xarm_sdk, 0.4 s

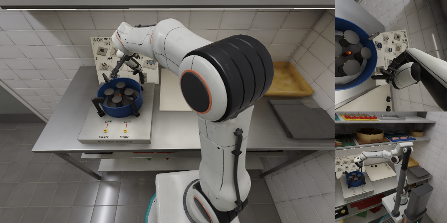R 693 248 227, 30 -36 -88, 77 64 0, 6, tips 21 52 177, 34 79 178, 9 79 178, -15 61 79, -31 60 72. Base. Camera 16 151 711, 60 -6 -80, -10 -100 0
arm.set_servo_cartesian([693.5, 247.6, 226.8, 179.8, 27.8, 129.7])
arm.set_gripper_position(37)
arm.move_thumb(21.4, 52.0, 176.6)
arm.move_index(33.6, 79.4, 178.5)
arm.move_middle(9.4, 79.1, 178.1)
arm.move_ring(-14.8, 61.1, 79.4)
arm.move_little(-31.4, 59.6, 72.1)
base.move(0.0, 0.0, 0.0)

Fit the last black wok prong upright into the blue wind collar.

arm.set_servo_cartesian([693.9, 254.4, 227.4, 179.4, 27.3, 131.0])
arm.set_gripper_position(0)
arm.move_thumb(24.2, 79.3, 166.2)
arm.move_index(30.8, 65.6, 173.4)
arm.move_middle(8.0, 65.4, 172.0)
arm.move_ring(-15.1, 61.6, 79.0)
arm.move_little(-30.8, 59.5, 72.1)
base.move(0.1, 0.2, 0.0)
